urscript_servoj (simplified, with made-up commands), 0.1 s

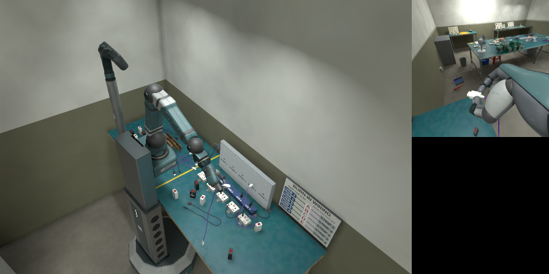R joints 93 2 114 14 58, 68 -562 572, 49 -44 -75, -72 -69 -6, 5, tips 19 31 108, 18 56 111, 6 45 63. Torso joints 819. Base. Camera -593 -1147 1617, 51 56 -65, 75 -67 1
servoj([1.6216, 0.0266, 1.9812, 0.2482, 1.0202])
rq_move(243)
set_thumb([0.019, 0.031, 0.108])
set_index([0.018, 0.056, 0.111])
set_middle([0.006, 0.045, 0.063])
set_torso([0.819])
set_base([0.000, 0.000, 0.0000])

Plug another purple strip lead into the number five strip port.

servoj([1.6011, 0.0933, 2.0605, 0.1067, 1.0121])
rq_move(255)
set_thumb([0.019, 0.043, 0.101])
set_index([0.022, 0.037, 0.098])
set_middle([0.006, 0.045, 0.062])
set_base([0.000, 0.000, -0.0003])
